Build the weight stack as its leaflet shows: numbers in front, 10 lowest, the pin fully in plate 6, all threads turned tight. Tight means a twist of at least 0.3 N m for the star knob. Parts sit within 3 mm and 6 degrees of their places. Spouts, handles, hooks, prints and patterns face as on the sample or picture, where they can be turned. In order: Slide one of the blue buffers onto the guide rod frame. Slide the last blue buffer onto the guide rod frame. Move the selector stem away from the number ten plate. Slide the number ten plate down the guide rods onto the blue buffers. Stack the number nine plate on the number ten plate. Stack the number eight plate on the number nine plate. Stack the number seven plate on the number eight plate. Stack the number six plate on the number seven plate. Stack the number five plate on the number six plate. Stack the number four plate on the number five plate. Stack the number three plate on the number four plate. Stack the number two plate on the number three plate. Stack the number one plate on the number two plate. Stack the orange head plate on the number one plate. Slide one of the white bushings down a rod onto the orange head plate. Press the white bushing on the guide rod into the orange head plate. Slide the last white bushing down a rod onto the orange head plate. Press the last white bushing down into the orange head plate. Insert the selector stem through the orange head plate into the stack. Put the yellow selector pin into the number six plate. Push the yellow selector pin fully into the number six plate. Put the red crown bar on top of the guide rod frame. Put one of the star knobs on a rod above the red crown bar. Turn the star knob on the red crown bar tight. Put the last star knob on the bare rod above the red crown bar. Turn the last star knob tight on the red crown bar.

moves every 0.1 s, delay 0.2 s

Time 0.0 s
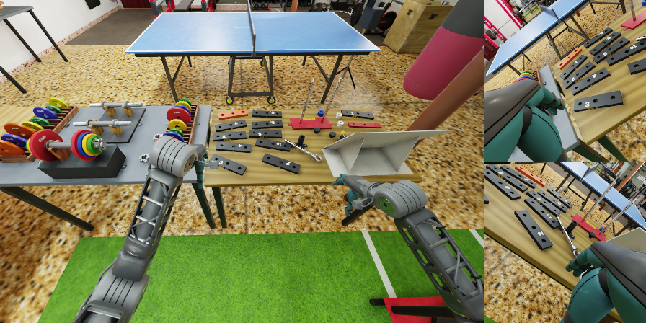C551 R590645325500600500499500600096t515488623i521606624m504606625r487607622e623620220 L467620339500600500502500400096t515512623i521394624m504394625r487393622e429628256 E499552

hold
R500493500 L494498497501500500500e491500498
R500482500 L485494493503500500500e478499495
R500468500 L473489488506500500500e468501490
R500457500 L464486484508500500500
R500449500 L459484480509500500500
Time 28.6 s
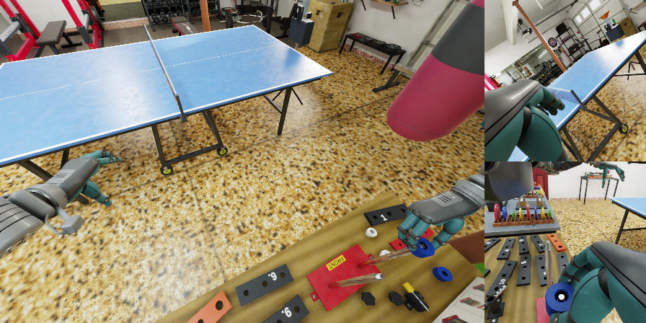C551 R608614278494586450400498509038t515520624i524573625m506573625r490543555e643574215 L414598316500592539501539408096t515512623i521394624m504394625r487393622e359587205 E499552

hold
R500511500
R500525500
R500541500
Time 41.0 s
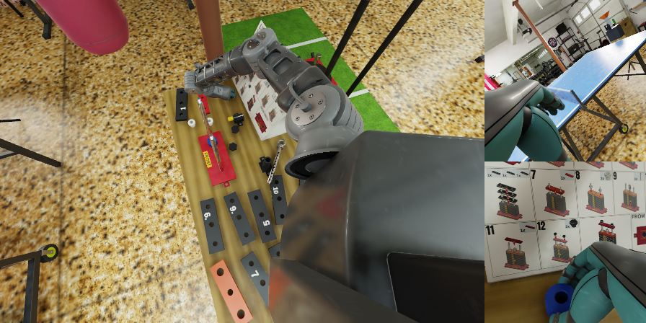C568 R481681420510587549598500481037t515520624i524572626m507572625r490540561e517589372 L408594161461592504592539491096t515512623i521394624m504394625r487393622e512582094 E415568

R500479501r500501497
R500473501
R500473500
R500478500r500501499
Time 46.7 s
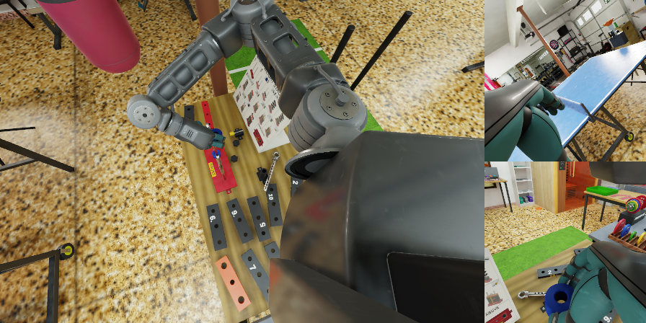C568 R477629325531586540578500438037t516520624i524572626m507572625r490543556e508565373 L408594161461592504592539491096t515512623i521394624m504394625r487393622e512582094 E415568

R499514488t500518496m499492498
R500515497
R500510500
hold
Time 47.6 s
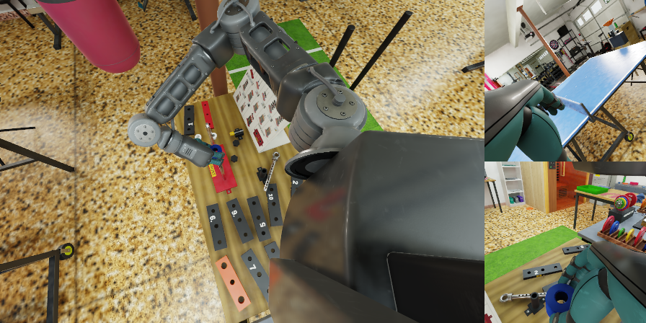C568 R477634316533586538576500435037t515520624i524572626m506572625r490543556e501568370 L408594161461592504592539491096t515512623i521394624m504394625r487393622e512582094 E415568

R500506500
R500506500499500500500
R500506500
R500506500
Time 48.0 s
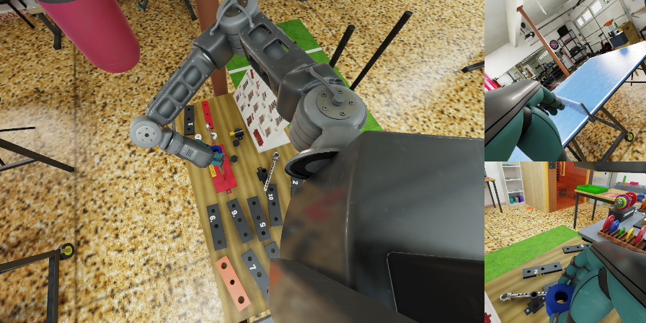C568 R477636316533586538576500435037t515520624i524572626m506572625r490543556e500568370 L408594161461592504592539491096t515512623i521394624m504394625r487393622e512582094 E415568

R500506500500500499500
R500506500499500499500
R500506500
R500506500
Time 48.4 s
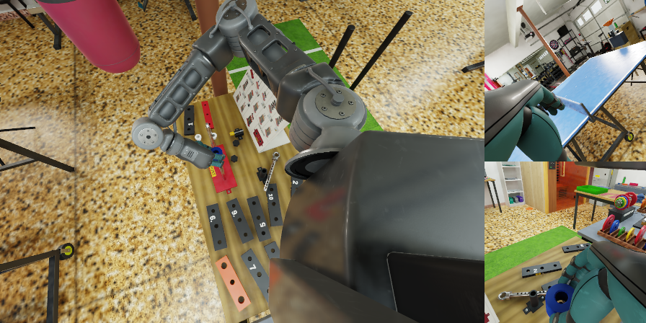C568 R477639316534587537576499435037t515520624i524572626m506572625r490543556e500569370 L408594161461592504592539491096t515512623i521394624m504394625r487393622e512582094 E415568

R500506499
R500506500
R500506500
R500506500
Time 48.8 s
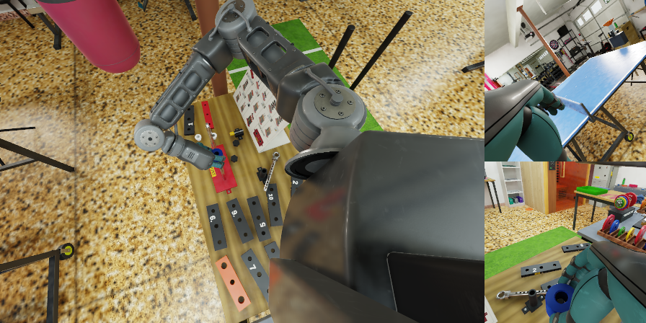C568 R477642316534587536576498435037t515520624i524572626m506572625r490543556e499570369 L408594161461592504592539491096t515512623i521394624m504394625r487393622e512582094 E415568

R500506500e496498498
R500504500e498499499
Re500500500
hold
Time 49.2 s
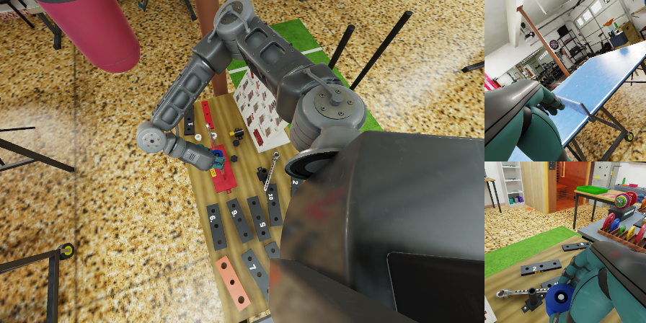C568 R477644316534587536576498435037t515520624i524572626m506572625r490543556e499571369 L408594161461592504592539491096t515512623i521394624m504394625r487393622e512582094 E415568

hold
R500502500
R500512500
R500525500
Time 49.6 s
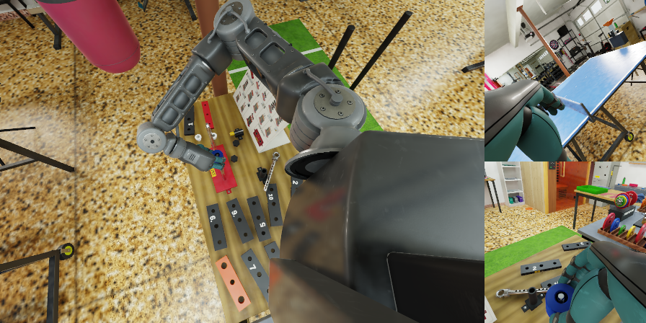C568 R477644316534587536576498435037t515520624i524572626m506572625r490543556e498571369 L408594161461592504592539491096t515512623i521394624m504394625r487393622e512582094 E415568

R500539500
R500549500e486515490
R500555500
R500557500
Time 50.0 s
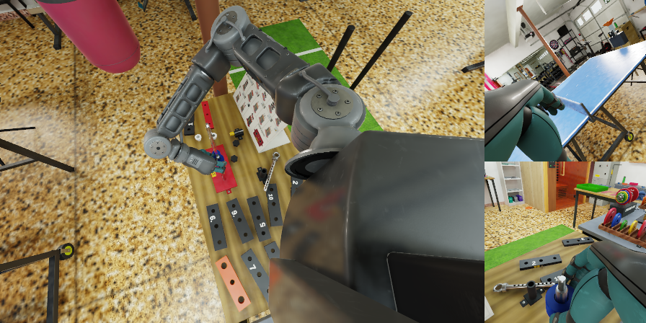C568 R477656316534587536576498434037t515520624i524572626m506572625r490543556e496574367 L408594161461592504592539491096t515512623i521394624m504394625r487393622e512582094 E415568

R500558499
R500557499
R499557500e487527480
R500556500e487528478
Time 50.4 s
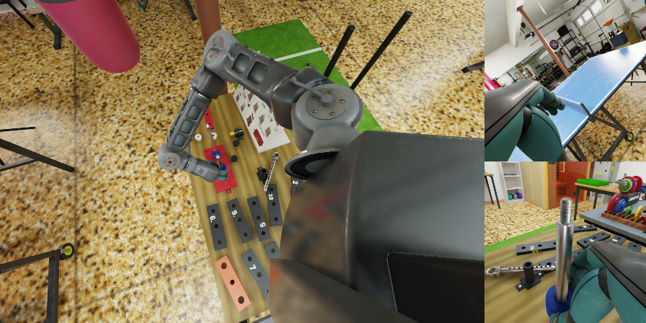C568 R477679316534587536576498435037t515520624i524572626m506572625r490543556e490584361 L408594161461592504592539491096t515512623i521394624m504394625r487393622e512582094 E415568

R500553499e489528477
R500548499e492528477
R499537500
R499525500
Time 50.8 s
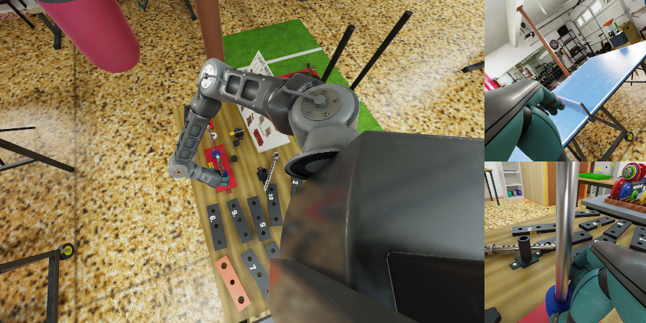C568 R478702316534587537576498435037t515520624i524572626m506572625r490543556e485596352 L408594161461592504592539491096t515512623i521394624m504394625r487393622e512582094 E415568

R499516500
R500511500
hold
hold
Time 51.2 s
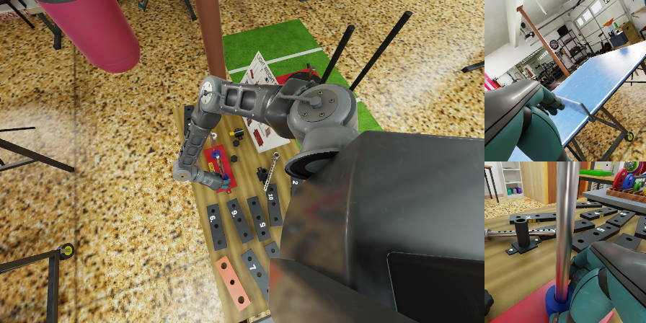C568 R477712316534587536576498435037t515520624i524572626m506572625r490543556e484603346 L408594161461592504592539491096t515512623i521394624m504394625r487393622e512582094 E415568

R500501500
Rt499517496
R500500500
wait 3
Rt499515497i499491498m500493498
Rt500506499i500496499m500497499
Rt500499500i500501500m500501500
Rt500497500i500503500m500503500
Rt500496500i500505500m500505500
Rt500496500
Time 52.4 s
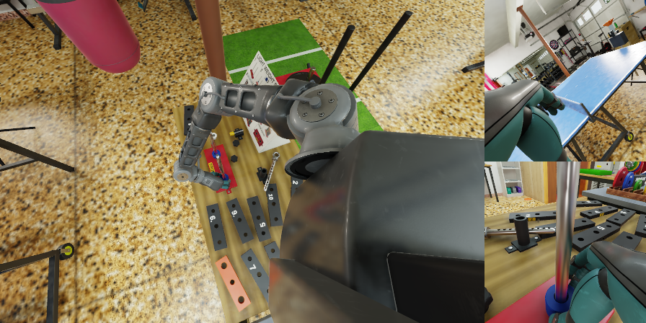C568 R477713316534587536576498435040t516519624i524574626m506573625r490543556e484604346 L408594161461592504592539491096t515512623i521394624m504394625r487393622e512582094 E415568

Rt500498500m500503500r500499502
Rr500499505
R500499499t499498500i500503500m500504500r500499506
R497492496t499495500i500505500m500506500r500499506
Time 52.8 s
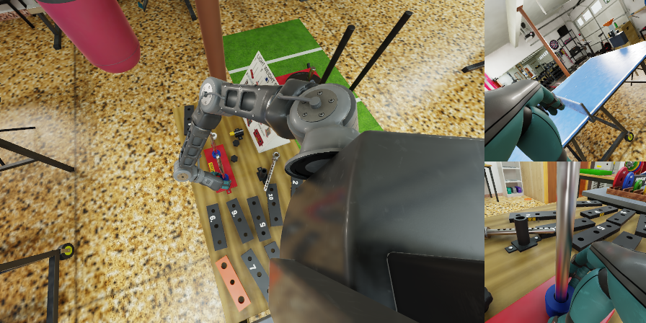C568 R477713316534587536576498435048t516515624i524578625m506578625r490542557e484604346 L408594161461592504592539491096t515512623i521394624m504394625r487393622e512582094 E415568

R493482493r500499505
R487470488r500499504
R484460484
R483453482e492476507
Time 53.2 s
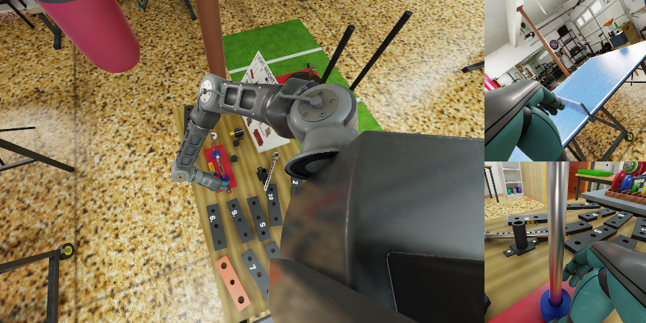C568 R476709314534587536576498435056t515511624i524582625m506583625r490541564e483602347 L408594161461592504592539491096t515512623i521394624m504394625r487393622e512582094 E415568

R485450483e492474507
R489448488
R494446493
R498444498
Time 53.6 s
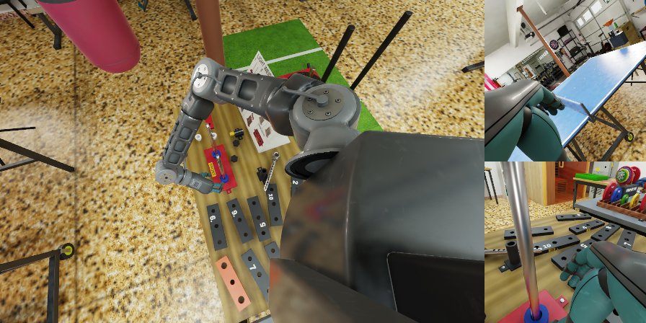C568 R469689307533587536576498435058t515510624i524583625m506584625r490540566e481593350 L408594161461592504592539491096t515512623i521394624m504394625r487393622e512582094 E415568

R499444500e508473517
R500444500e508474515
R500444500e508474513
R500444500e509476512
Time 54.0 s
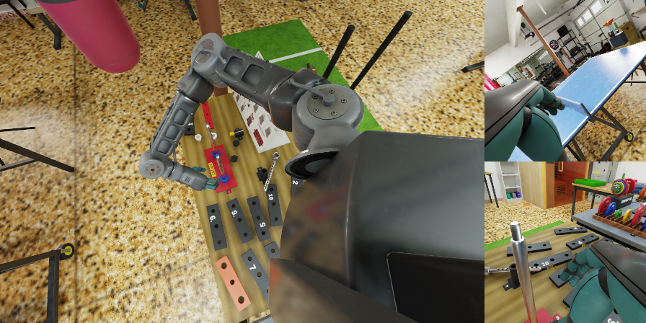C568 R468666306533587536576498435058t515510624i524583625m506584625r490540566e483583356 L408594161461592504592539491096t515512623i521394624m504394625r487393622e512582094 E415568

R500445500e508477510
R500447500
R500449500
R500458500
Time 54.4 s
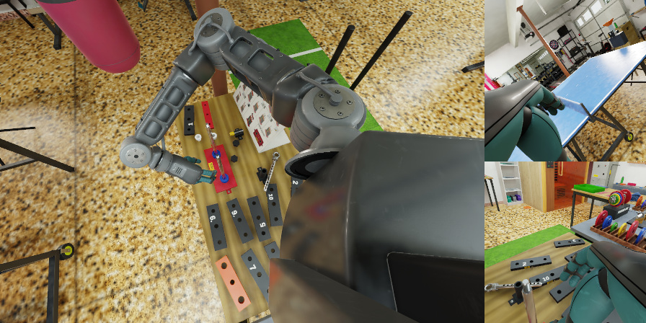C568 R468643306533587536576498435058t515510624i524583625m506584625r490540566e487572361 L408594161461592504592539491096t515512623i521394624m504394625r487393622e512582094 E415568

R500469500
R500483500
hold
hold
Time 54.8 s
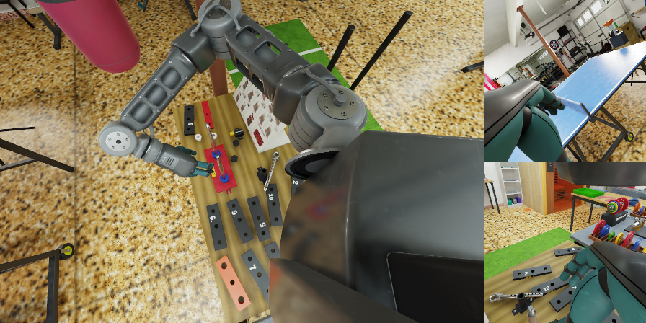C568 R468627306533587536576498435058t515510624i524583625m506584625r490540566e490567364 L408594161461592504592539491096t515512623i521394624m504394625r487393622e512582094 E415568

hold
R500500500
hold
B497498502
B491496506
B483492511
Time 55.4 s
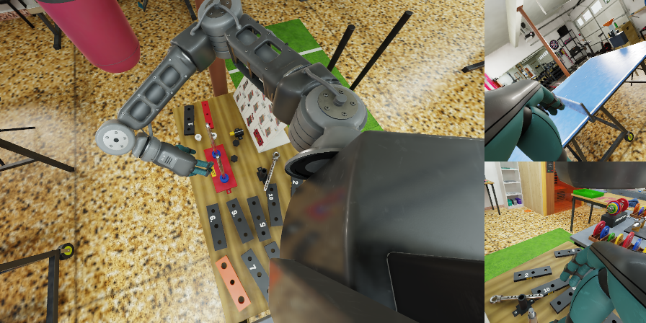C568 R468626306534587536576498435058t515510624i524583625m506584625r490540566e490566364 L408594161461592504592539491096t515512623i521394624m504394625r487393622e512582094 E415568

B475489516
B467486521
B460483525
B453480530
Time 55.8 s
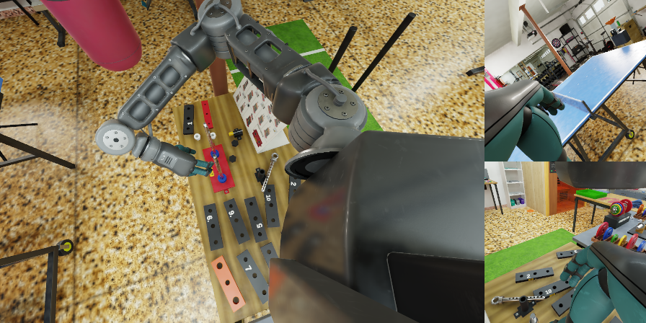C568 R468626306534587536576498435058t515510624i524583625m506584625r490540566e491566364 L408594160461592504592539491096t515512623i521394624m504394625r487393622e515582094 E415568

B447479533
B441479537
B436479539
B432480541
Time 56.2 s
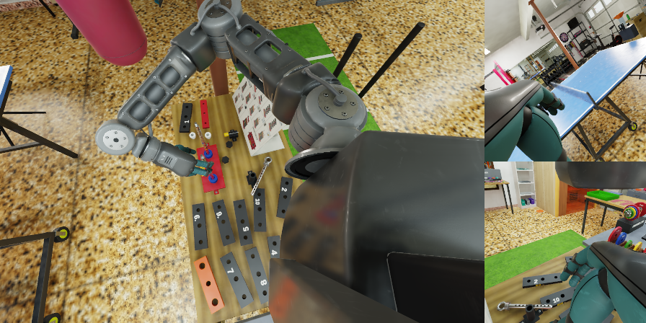C568 R468626306534587536576498434058t515510624i524583625m506584625r490540566e490566364 L408594161461592504592539491096t515512623i521394624m504394625r487393622e512582094 E415568

B429481542
B427482543
B426484543
B427487543
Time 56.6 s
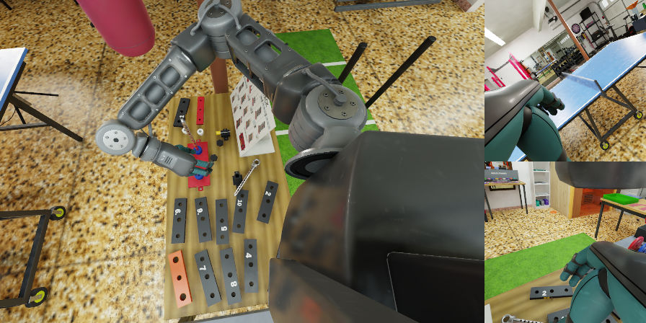C568 R468626306534587536576498434058t515510624i524583625m506584625r490540566e490566364 L408594161461592504592539491096t515512623i521394624m504394625r487393622e512582094 E415568

B429490542
B432493540
B435495538
B440496535
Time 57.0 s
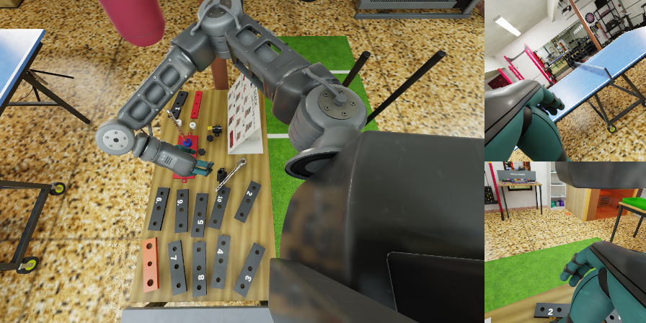C568 R468626306534587536576498435058t515510624i524583625m506584625r490540566e492566363 L408594161461592504592539491096t515512623i521394624m504394625r487393622e518582094 E415568

B446498531
B454500527
B461501523
B469501519
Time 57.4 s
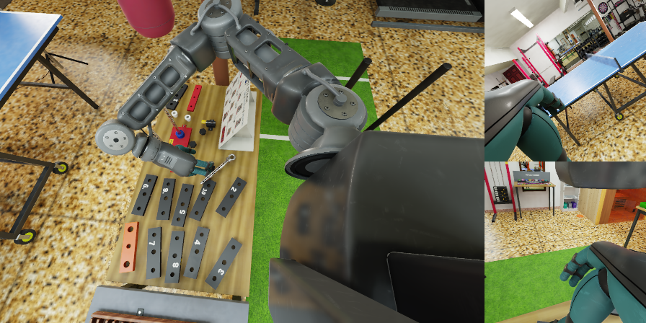C568 R468626306534587536576498435058t515510624i524583625m506584625r490540566e490566364 L408594161461592504592539491096t515512623i521394624m504394625r487393622e512582094 E415568

B477501513
B486501508
hold
hold
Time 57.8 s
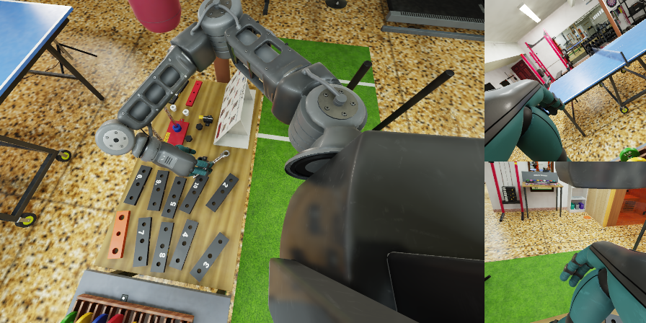C568 R468626306534587536576498435058t515510624i524583625m506584625r490540566e490566364 L408594161461592504592539491096t515512623i521394624m504394625r487393622e512582094 E415568

hold
hold
hold
R500503502500504500500t500506500i500495500m500493500
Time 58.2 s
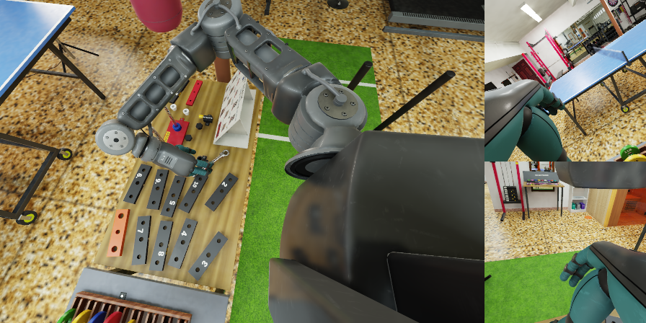C568 R468626306534587536576498435058t515510624i524583625m506584625r490540566e490566364 L408594161461592504592539491096t515512623i521394624m504394625r487393622e512582094 E415568

R499507504499509501500m500490500
R499511507498515502500i500495500m500495500
R498513508498518502500t500504500i500495500m500495500
R498514509499520502500t500504500i500495500
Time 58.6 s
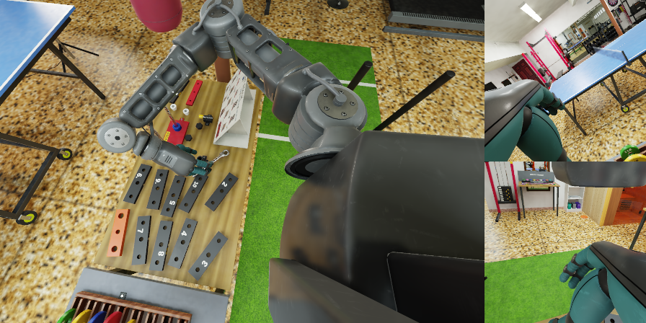C568 R468628306535587534572498430050t515514624i524580625m506578626r490540566e492567365 L408594161461592504592539491096t515512623i521394624m504394625r487393622e512582094 E415568

R498515509499520502500t500504500
R499515509499520503500t500502500m500498500
R499515509499520503500t501508499i499495499m500496499r500500498
R499515509499520503500t500501500i500499500m500501500r500500501
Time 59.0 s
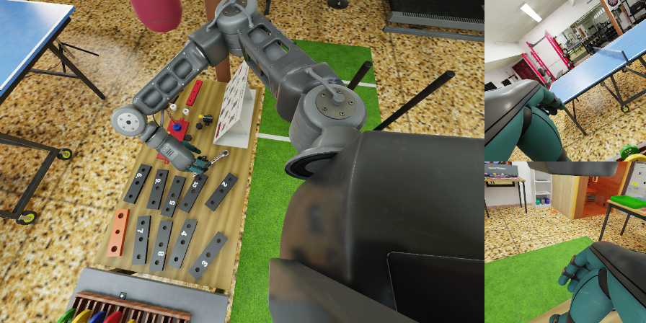C568 R467633309540589522551498414040t515519624i524574626m506573626r490540566e500569370 L408594161461592504592539491096t515512623i521394624m504394625r487393622e512582094 E415568

R499515509499520503500i500501500r500500501
R499516508499520503500r500500501
R500515508499520503500i500501500
R500515509500520504500
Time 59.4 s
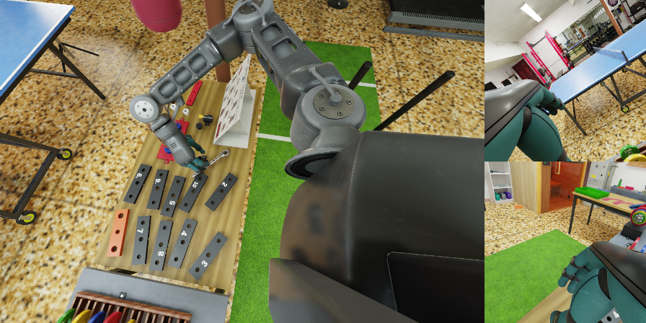C568 R467640313541591509525499403036t515522624i524572625m506573625r490540566e510570374 L408594161461592504592539491096t515512623i521394624m504394625r487393622e512582094 E415568

R500515509500520504500
R499515509500521503500
R499515508500521503500
R499515508501520503500
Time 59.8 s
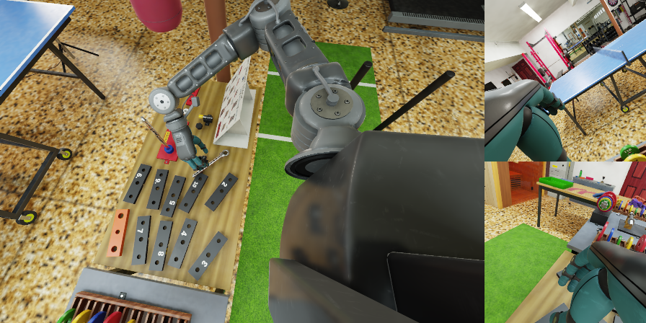C568 R467646316538593498496499400038t515521624i524573625m506574625r490540566e521570376 L408594161461592504592539491096t515512623i521394624m504394625r487393622e512582094 E415568

R500516508501520503500
R500515508501520503500
R500515508501520503500
R500515508502520503500
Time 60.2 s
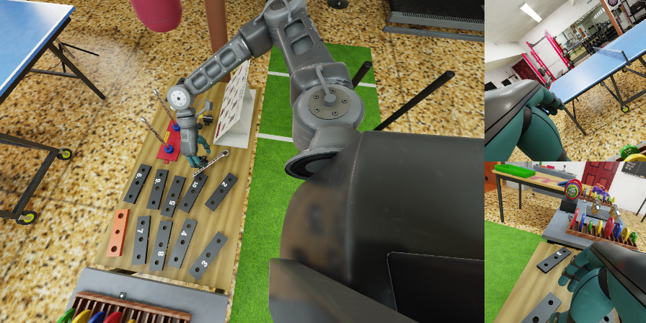C568 R466652319532594488468499405038t515521624i524573625m506574625r490540566e530569378 L408594161461592504592539491096t515512623i521394624m504394625r487393622e512582094 E415568

R500515508502520503500
R500515508502520502500
R500515508502521502500
R499515507502521502500
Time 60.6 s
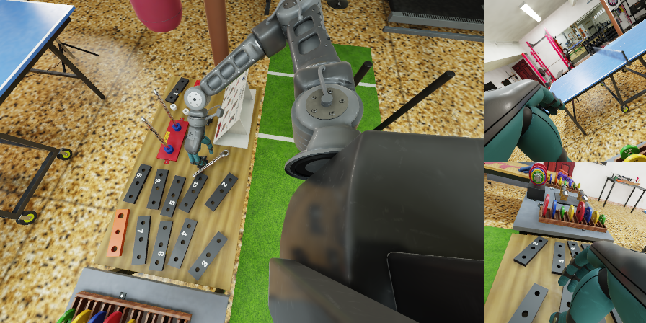C568 R466658322524595482443499418038t515521624i524573625m506574625r490540566e538568378 L408594161461592504592539491096t515512623i521394624m504394625r487393622e512582094 E415568

R500515507502520502500
R500516507502520502500
R500515508503520502500
R500514507503518502500
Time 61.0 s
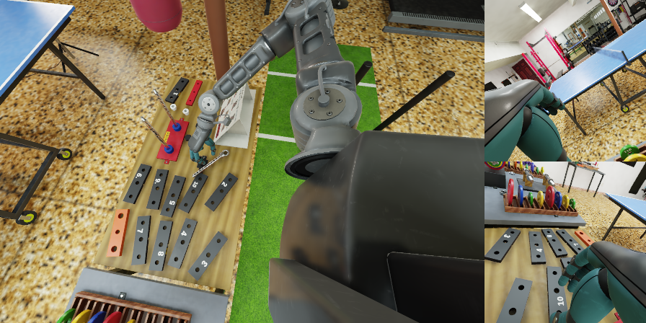C568 R465665325516596479421500438038t515521624i524573625m506574625r490540566e543567378 L408594161461592504592539491096t515512623i521394624m504394625r487393622e512582094 E415568

R500512506502516501500e504501499
R500511505502515501500e503502499
R500510505502514501500e502503500 Le501500500
R499508504502512501500e501503499
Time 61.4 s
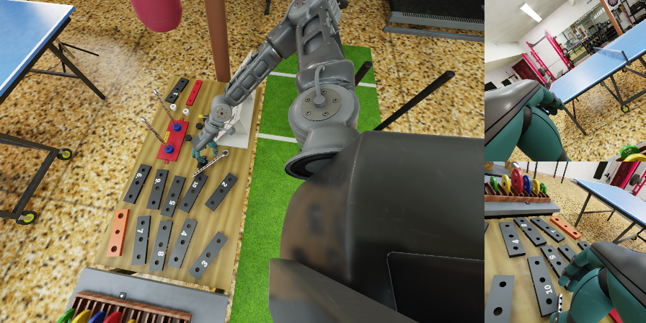C568 R465670327509597479408500460038t515521624i524573625m506574625r490540566e545566377 L408594161461592504592539491096t515512623i521394624m504394625r487393622e512582094 E415568

R498508504502512500500e501504499
R500510505502513500500e502506499
R499510505502514500500e501507499
R499512506502515500500e497506499
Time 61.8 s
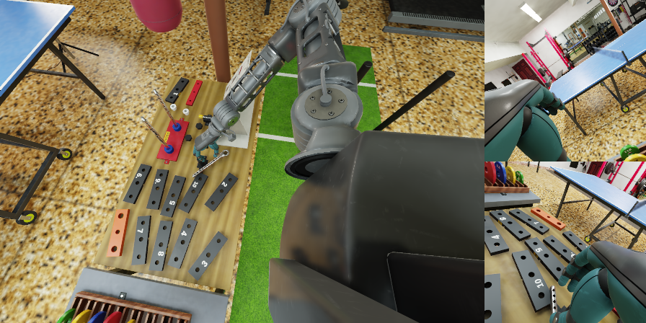C568 R465674329505598481403500477038t515521624i524573625m506574625r490540566e545568377 L408594161461592504592539491096t515512623i521394624m504394625r487393622e512582094 E415568

R498513506503518500500e490503500
R499514507503520501500e483502501
R498514507503521501500
R499515507503521500500
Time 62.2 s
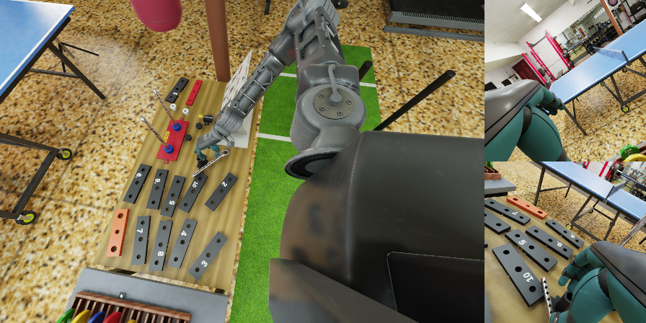C568 R465678331501598482400501495038t515521624i524573625m506574625r490540566e544570377 L408593161461592504592539491096t515512623i521394624m504394625r487393622e512582094 E415568

R498515507503520500500e476506499
R499515507503520499500e479510498
R500515506503521499500e481513498
R499515505502521499500e480514497
